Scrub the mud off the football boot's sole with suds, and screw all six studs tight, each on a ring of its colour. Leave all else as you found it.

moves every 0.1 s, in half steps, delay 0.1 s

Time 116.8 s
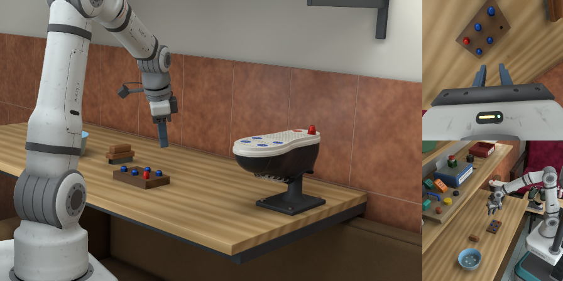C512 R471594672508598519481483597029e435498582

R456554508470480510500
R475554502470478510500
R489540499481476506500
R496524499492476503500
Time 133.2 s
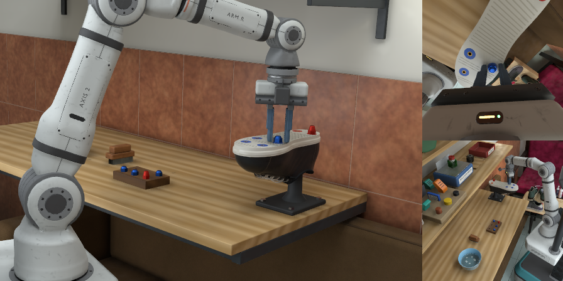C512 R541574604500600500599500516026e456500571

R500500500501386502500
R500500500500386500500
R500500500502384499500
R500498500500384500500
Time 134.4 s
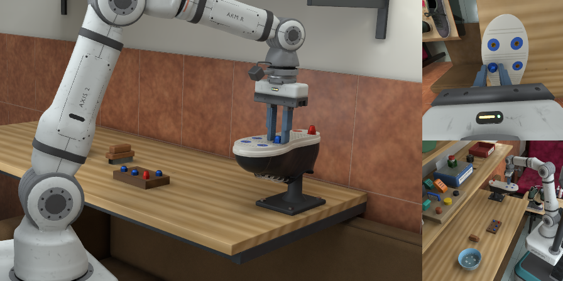C512 R541574604500600500416500554026e456500571

R500500500500460500500
R500500500500462500500
R500500500500462500500
R499500498500458500500
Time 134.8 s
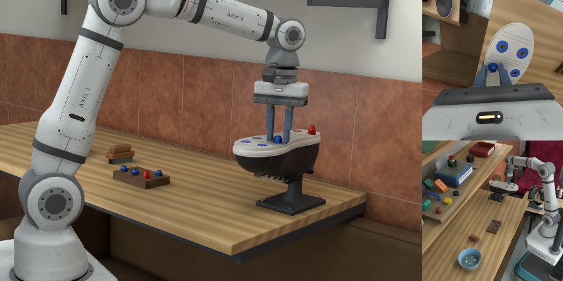C512 R541574604500600500404500527026e456500571

R499500498500432500500
R500500500500404500500
R500500500500390500500
R500500500500386500500
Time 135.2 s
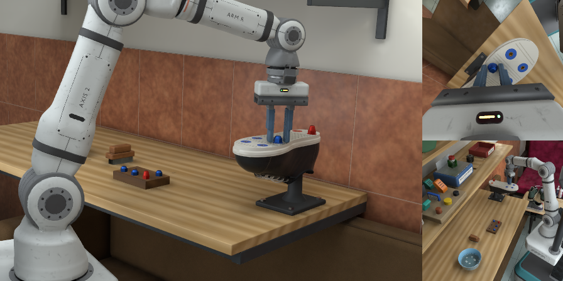C512 R541574604500600500406500466026e456500571

R500498500500384500500
R498498501500392500474
R498500501500424500500
R500500500500466500500
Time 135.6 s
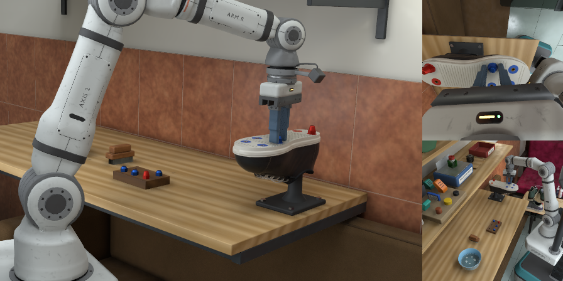C512 R541574604500600500453500412018e456500571

R500500500500528500500
R500500500500582500500
R500500500500610500500
R500500500500616500500
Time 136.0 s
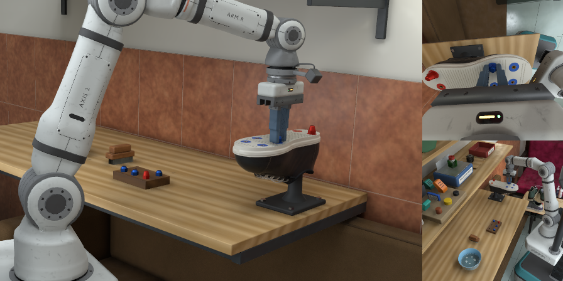C512 R541574604500600500419500441016e456500571

R500500500500614500500
R500500500500614500500
R500500500500614500500
R500500500500614500500
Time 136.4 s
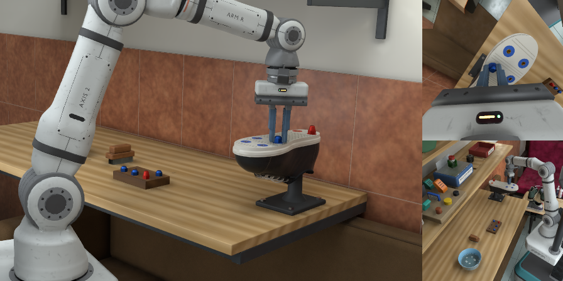C512 R541574604500600500402500520016e456500571

R499500498500614500500
R499500498500614500500
R499500498500614500500
R500500500500614500500
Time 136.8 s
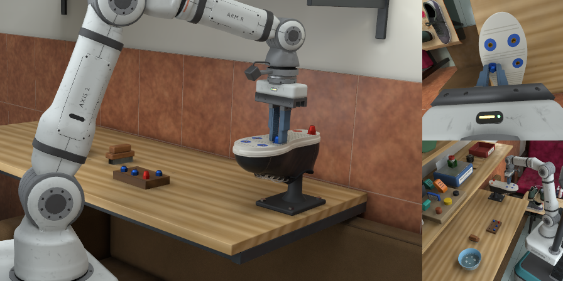C512 R541574604500600500449500586016e455500571

R500500500500614500500
R500500500500614500500
R500500500500614500500
R500500500500614500500
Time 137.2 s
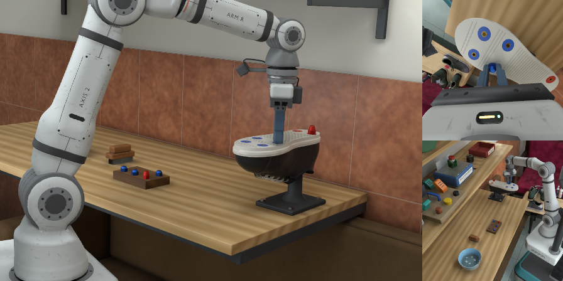C512 R541574604500600500529500596016e456500571

R500500500500614500500
R500500500500614500500
R500500500500614500500
R500500500500614500500
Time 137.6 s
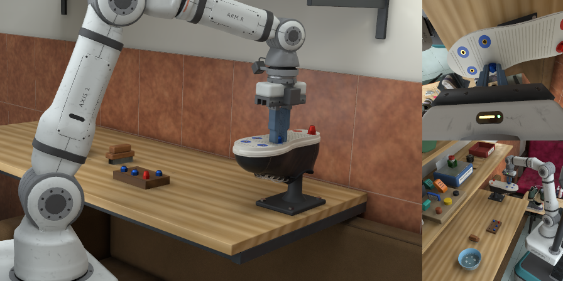C512 R541574604500600500590500543016e456500571

R500500500498614501500
R500500500498614501500
R500500500500614500500
R500500500500612500500
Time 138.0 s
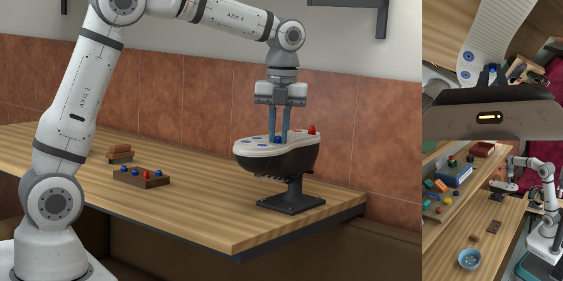C512 R541574604500600500593500463016e456500571

R500500500500596500500
R500500500500574500500
R500500500500542500500
R500500500500516500500
